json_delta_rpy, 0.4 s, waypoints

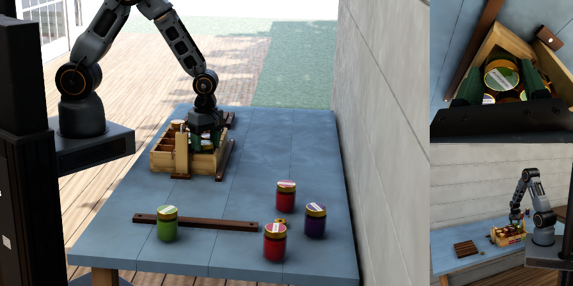R 291 -300 888, 0 0 -100, -99 16 0, 57. Base. Camera -872 -1470 1492, 67 65 -34, 70 -72 1

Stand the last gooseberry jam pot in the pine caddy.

{"arm": {"position": {"x": 0.2, "y": -0.2, "z": 113.8}}}
